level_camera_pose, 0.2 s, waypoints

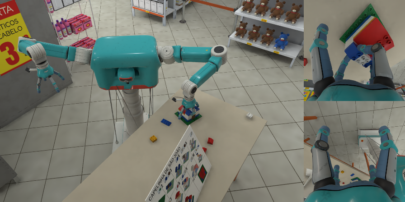R -584 811 976, 1 100 0, 69 0 72, 126, tips 0 -73 123, 72 0 123, 0 72 123, -72 0 123. L 198 1057 976, 8 100 5, -58 0 82, 25, tips 0 18 121, 75 0 122, 0 -20 122, -75 0 122. Base. Camera 1137, -2 70 71, 100 3 0
R354703494501600500569500572126t500500500i500500500m500500500r500500500 L549764494508600505442500582025t500500500i500500500m500500500r500500500 B500500500

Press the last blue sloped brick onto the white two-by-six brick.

L549764494508600505442500582012t500501500m500500501
